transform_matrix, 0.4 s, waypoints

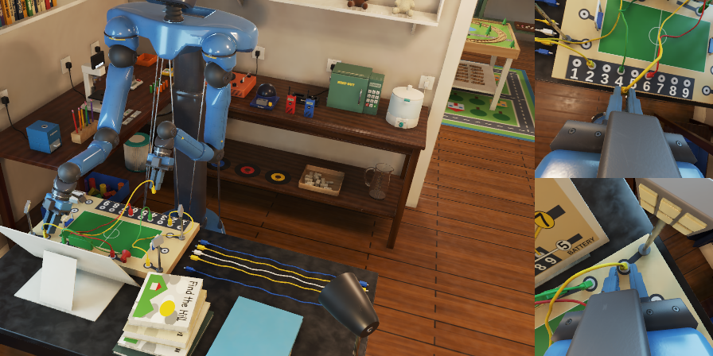R 736 -176 64, 49 -18 -85, -34 -94 0, 22. L 445 105 145, 53 1 -85, 1 -100 0, 12. Base. Camera 1933 923 1306, -81 -20 -55, -29 95 8
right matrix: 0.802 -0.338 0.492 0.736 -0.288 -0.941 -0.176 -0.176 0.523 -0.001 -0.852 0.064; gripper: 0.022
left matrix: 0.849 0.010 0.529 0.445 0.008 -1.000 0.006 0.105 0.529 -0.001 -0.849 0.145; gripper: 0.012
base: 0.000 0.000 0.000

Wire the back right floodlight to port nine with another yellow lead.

right matrix: 0.803 -0.328 0.498 0.661 -0.277 -0.945 -0.176 -0.150 0.528 0.003 -0.849 0.137; gripper: 0.035
left matrix: 0.848 0.010 0.529 0.445 0.008 -1.000 0.006 0.105 0.529 -0.001 -0.848 0.145; gripper: 0.000
